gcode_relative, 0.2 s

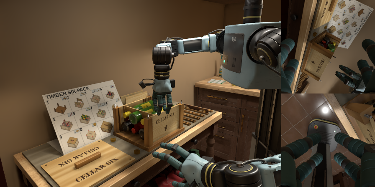R 399 60 238, 0 -3 -100, 25 -97 3, 18, tips 18 -17 131, 19 17 131, -19 17 131, -19 -17 131. L 390 331 166, 61 -73 -31, 48 3 87, 100, tips 19 58 131, 19 -58 131, -19 -58 131, -19 58 131. Base. Camera 441 855 533, 5 -96 -27, -100 -4 -3

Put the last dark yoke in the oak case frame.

T1 G91 G1 X0.0 Y0.0 Z0.0 A0.0 B0.0 C0.0 S18.5
T2 G91 G1 X0.0 Y0.0 Z0.0 A0.0 B0.0 C0.0 S100.0
M100 (base) -4.0 -13.9 2.8
